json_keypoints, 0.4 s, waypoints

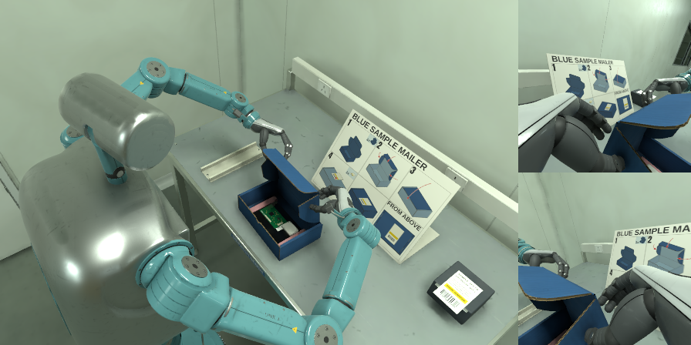R 550 -111 185, -25 76 -60, 93 35 7, 36, tips 15 21 125, 21 72 125, 4 72 125. L 565 99 185, -34 -72 -60, -88 47 -6, 36, tips 15 -21 125, 21 -72 126, 4 -73 125. Base. Camera -35 -616 1093, 41 55 -72, 80 -59 0
{"right": {"points": [579.3, -202.9, 257.1, 523.8, -121.2, 183.4, 575.8, -101.6, 187.1], "thumb": [15.0, 21.3, 124.6], "index": [21.4, 71.9, 125.4], "middle": [4.2, 72.2, 125.2]}, "left": {"points": [605.8, 186.0, 257.5, 540.1, 112.3, 183.7, 589.9, 86.0, 187.3], "thumb": [14.9, -21.1, 125.0], "index": [20.8, -72.5, 125.8], "middle": [3.9, -72.6, 125.4]}, "base": [0.0, 0.0, 0.000]}

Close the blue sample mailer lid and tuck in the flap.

{"right": {"points": [525.4, -198.9, 249.2, 490.9, -117.9, 163.2, 539.5, -98.5, 179.4], "thumb": [16.8, 22.0, 124.7], "index": [21.4, 72.5, 125.4], "middle": [4.2, 72.1, 125.2]}, "left": {"points": [549.8, 188.2, 249.6, 505.8, 112.1, 163.3, 552.2, 86.9, 179.5], "thumb": [16.6, -22.6, 125.2], "index": [20.8, -72.7, 125.8], "middle": [3.7, -73.2, 124.7]}, "base": [0.1, 0.1, 0.000]}
